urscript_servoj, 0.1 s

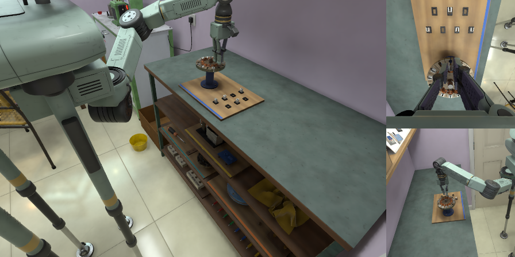R joints -52 113 74 87 67 106 51, 729 32 171, 0 0 -100, -100 6 0, 12. Torso joints 583. Base. Camera 103 -601 545, 45 59 -67, 80 -60 0
servoj([-0.9102, 1.9787, 1.2844, 1.5253, 1.1619, 1.8499, 0.8961])
rq_move(230)
set_torso([0.583])
set_base([0.000, 0.000, 0.0000])

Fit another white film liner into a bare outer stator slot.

servoj([-0.9095, 1.9762, 1.2874, 1.5281, 1.1642, 1.8475, 0.8936])
rq_move(236)
